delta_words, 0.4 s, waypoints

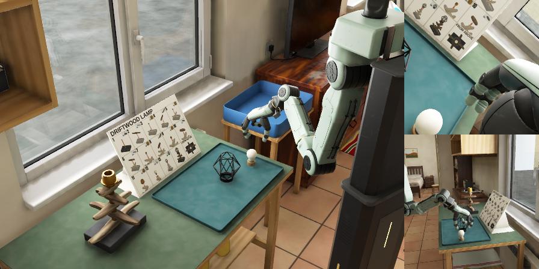R 237 1067 1708, 0 100 -1, -88 1 48, 60, tips 19 17 149, 31 96 150, 8 96 150, -13 48 79. Base. Camera 1196, 0 53 85, 100 0 0

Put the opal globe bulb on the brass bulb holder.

R left 18 down 39 near 35 tipaway 0t500499500i500500500m500500499r500500500 B500500500
